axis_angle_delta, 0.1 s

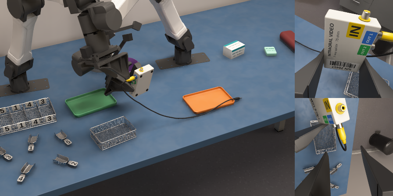R 403 -16 1035, 33 16 -93, 84 41 37, 56. L 367 46 965, 81 42 -40, 48 -88 6, 60. Camera 1533 -266 1792, -78 23 -59, 28 96 -1

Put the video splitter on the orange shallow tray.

right position: 0.7 -3.8 0.1; rotation: 0.50 0.35 -0.79 3.9; gripper: 6.2
left position: 0.5 0.7 0.5; rotation: -0.62 0.39 0.68 7.7; gripper: 5.0
